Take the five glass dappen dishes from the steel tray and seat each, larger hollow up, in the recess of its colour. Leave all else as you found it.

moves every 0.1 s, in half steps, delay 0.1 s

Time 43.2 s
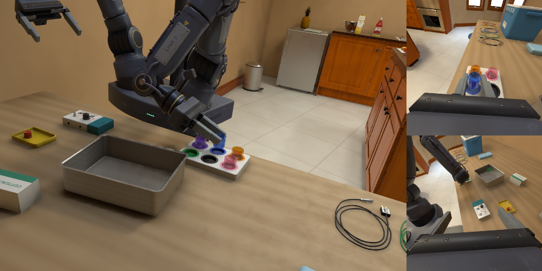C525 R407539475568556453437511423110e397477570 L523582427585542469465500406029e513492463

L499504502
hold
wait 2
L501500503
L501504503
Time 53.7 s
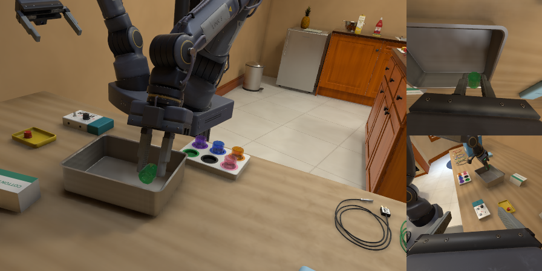C525 R407539475568556453437511423110e397477570 L486579379494590457593490465029e527492465

L526472554493546440500
L527480550497544441500
L526482547500542440500
L525484549504542437500
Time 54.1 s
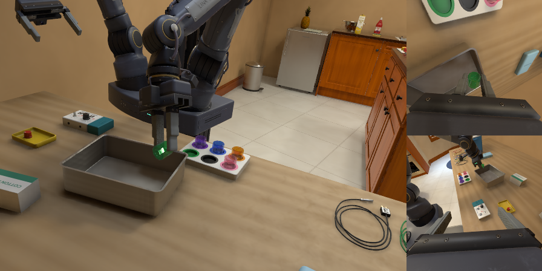C525 R407539475568556453437511423110e397477570 L492573390515585450564453439029e525485474

L521486547508540438500
L522488545511538437500
L522488545515538435500
L521490547518534437500e485502489
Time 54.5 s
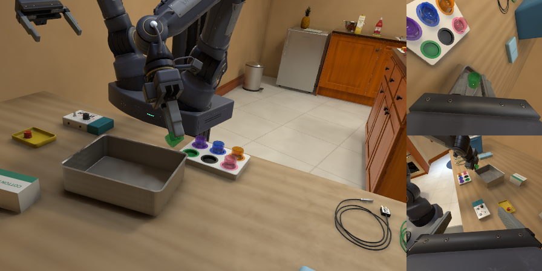C525 R407539475568556453437511423110e397477570 L497570400537576446516438424029e522483477

L519494548523530437500e483506486
L521498551525528436500
L521502551528528435500
L523514552530524436500
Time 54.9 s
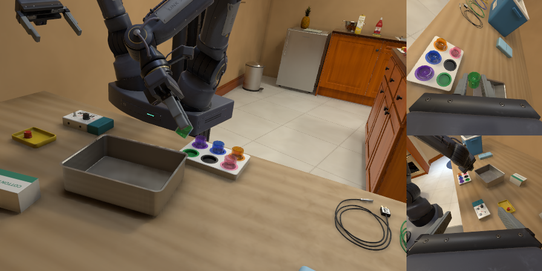C525 R407539475568556453437511423110e397477570 L501569410557562446470454416029e519483475

L519530550530520439500
L514550536528514451500
L506560517519510467500
L502550508510504483500
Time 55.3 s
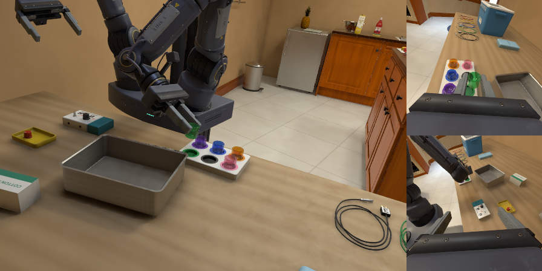C525 R407539476568556453437511423110e397477570 L505575420572545447445492417029e509488468

L501528505
L501510503
hold
hold
